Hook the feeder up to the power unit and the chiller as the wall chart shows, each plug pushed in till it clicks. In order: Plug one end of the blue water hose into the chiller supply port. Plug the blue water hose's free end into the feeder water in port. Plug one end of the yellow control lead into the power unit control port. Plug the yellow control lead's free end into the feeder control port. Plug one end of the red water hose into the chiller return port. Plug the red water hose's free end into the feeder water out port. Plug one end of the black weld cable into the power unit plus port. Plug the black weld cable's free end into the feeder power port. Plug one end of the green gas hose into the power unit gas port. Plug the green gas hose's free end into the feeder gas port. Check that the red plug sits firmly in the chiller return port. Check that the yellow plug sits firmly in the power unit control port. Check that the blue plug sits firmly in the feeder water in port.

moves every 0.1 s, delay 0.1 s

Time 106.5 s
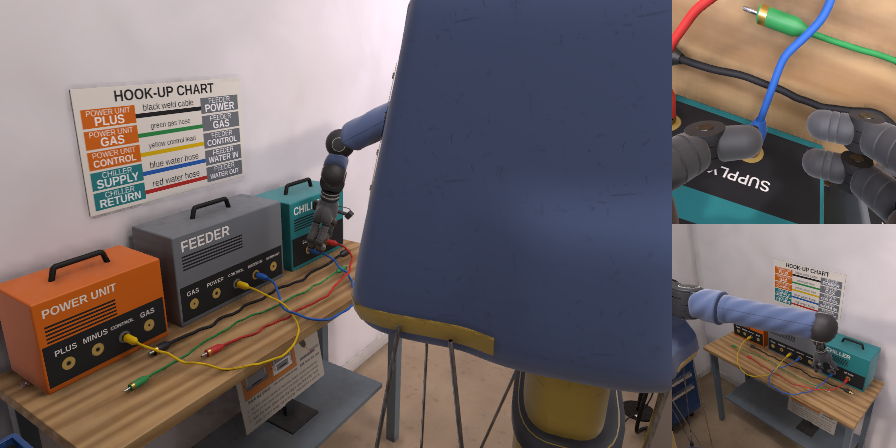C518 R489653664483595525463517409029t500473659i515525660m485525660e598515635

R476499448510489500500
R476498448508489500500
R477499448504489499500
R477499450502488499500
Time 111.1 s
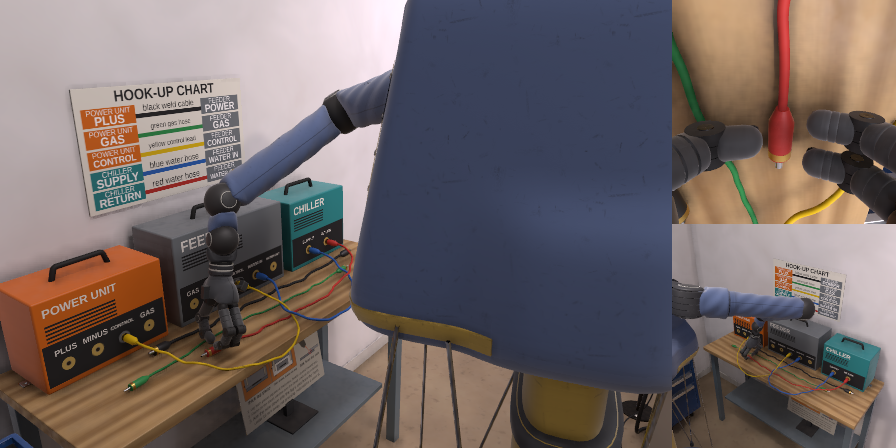C518 R427672542492597476572489431029t500473659i515525660m485525660e508538624

R501505498
R501505498
R500504499
R500504499e498501499
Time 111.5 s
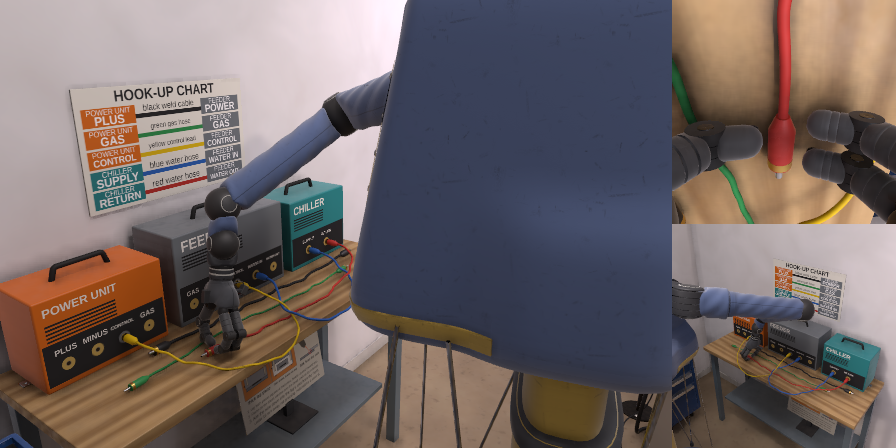C518 R427675542492597476572489431029t500473659i515525660m485525660e508540624

R501504499
R501505499
R501498499t500500501
hold
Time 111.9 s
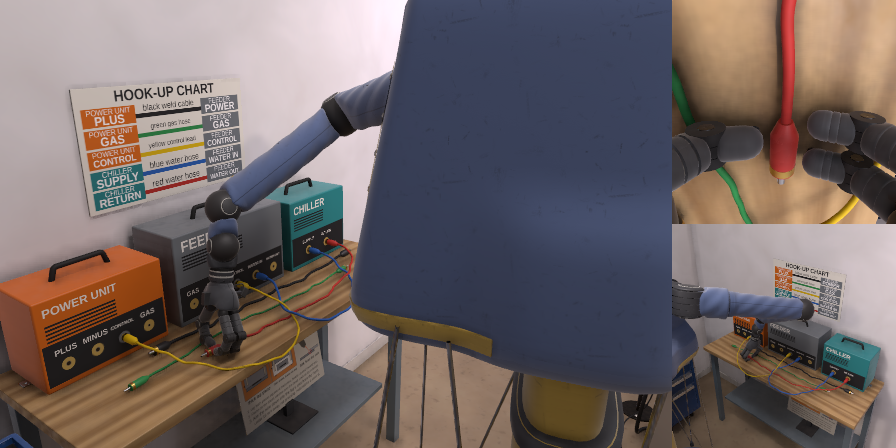C518 R427676542492597477572490431028t500474657i515525659m485525660e507540623

hold
hold
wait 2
R501499498t500505500i500495500m500495500
hold
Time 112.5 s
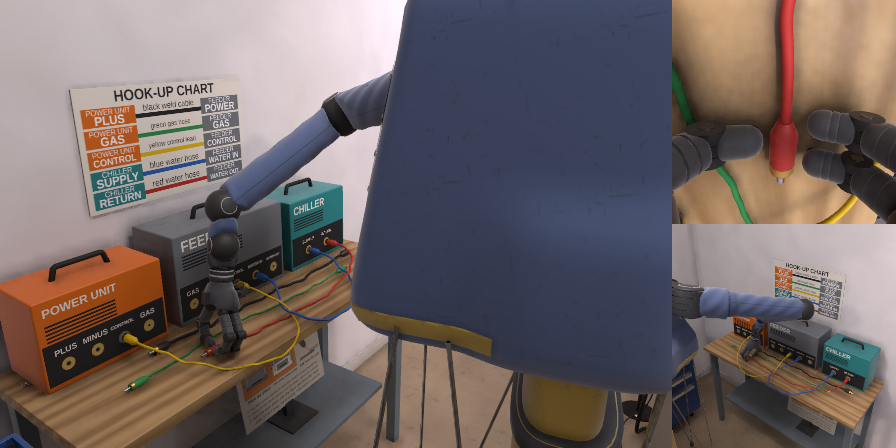C518 R427675543492597477572490431029t500474659i515525660m485525660e507540624

Rm500495500
Rt500503500i500495500m500495500
Rm500495500
Rt500503500i500495500m500495500
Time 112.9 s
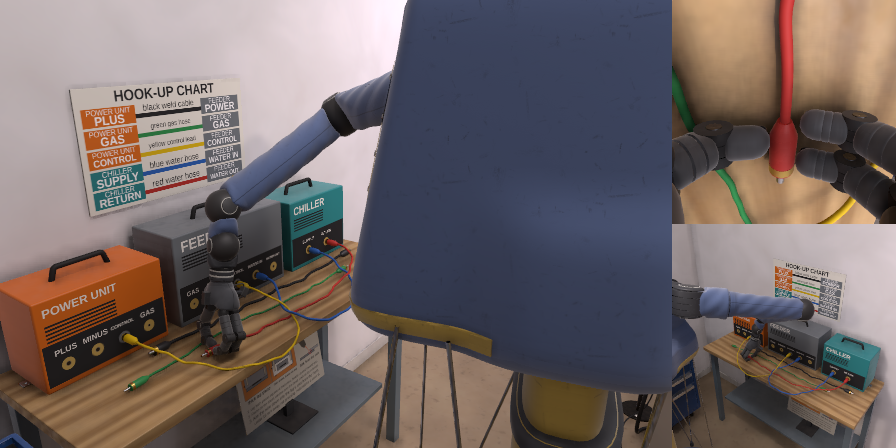C518 R427675542492597477572490431018t500479659i515520660m485519660e507540624

Rt500498500i500495501m500500499
Ri500495500
Rt500502499i500499500m500497499
Rt500509495i500497497m500492497
